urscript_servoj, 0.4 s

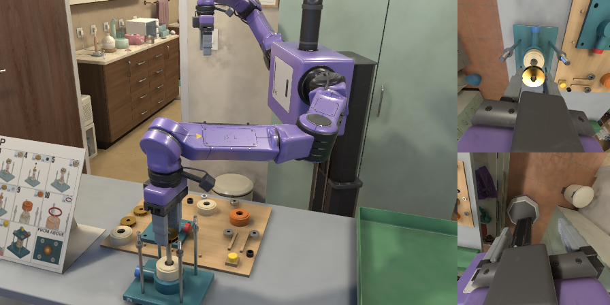R joints 160 56 57 116 89 125 -171, 360 -225 399, 0 0 -100, 0 -100 0, 94. L joints 76 67 113 63 -60 -119 1, 538 562 159, 0 0 -100, -55 -83 0, 43. Torso joints 794. Base. Camera 552 1303 676, -17 -90 -41, -98 18 3
servoj([2.7909, 0.9758, 0.9944, 2.0280, 1.5616, 2.1892, -2.9824]) # right
rq_move(0) # right
servoj([1.3182, 1.1612, 1.9806, 1.0958, -1.0440, -2.0688, 0.0183]) # left
rq_move(139) # left
set_torso([0.794])
set_base([0.000, 0.000, 0.0000])

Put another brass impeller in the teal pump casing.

servoj([1.2394, 1.1583, 1.9532, 1.0874, -1.1055, -1.9166, -0.0630]) # left
rq_move(158) # left
set_base([0.000, 0.000, -0.0001])
